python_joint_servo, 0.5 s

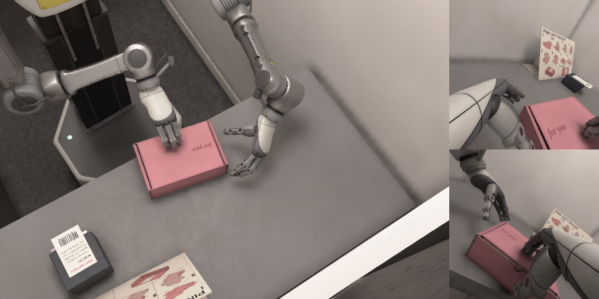R joints 8 6 -69 103 -44 -92 78, 436 31 933, 27 -6 -96, 94 -19 28, 63, tips 13 14 134, 24 92 135, 7 94 135, -11 89 131. L joints 19 24 -15 91 72 -70 14, 586 135 936, -40 -67 -63, -90 40 16, 104, tips 9 10 133, 25 -112 135, 6 -112 136, -12 -113 132. Torso joints 909. Base. Camera 958 -236 2170, -29 27 -92, 59 80 5
right.servo_j([0.136, 0.097, -1.200, 1.805, -0.766, -1.603, 1.358])
right.gripper.move(0.063)
right.move_thumb(0.013, 0.014, 0.134)
right.move_index(0.024, 0.092, 0.135)
right.move_middle(0.007, 0.094, 0.135)
right.move_ring(-0.011, 0.089, 0.131)
left.servo_j([0.332, 0.426, -0.265, 1.581, 1.264, -1.218, 0.248])
left.gripper.move(0.104)
left.move_thumb(0.009, 0.010, 0.133)
left.move_index(0.025, -0.112, 0.135)
left.move_middle(0.006, -0.112, 0.136)
left.move_ring(-0.012, -0.113, 0.132)
torso.move(0.909)
base.move(0.000, 0.000, 0.000)

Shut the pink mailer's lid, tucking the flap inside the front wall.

right.servo_j([0.132, 0.099, -1.202, 1.787, -0.769, -1.588, 1.373])
right.gripper.move(0.058)
right.move_thumb(0.013, 0.013, 0.133)
right.move_index(0.024, 0.088, 0.135)
right.move_middle(0.007, 0.088, 0.136)
right.move_ring(-0.011, 0.089, 0.132)
left.move_index(0.025, -0.113, 0.135)
left.move_middle(0.006, -0.112, 0.135)
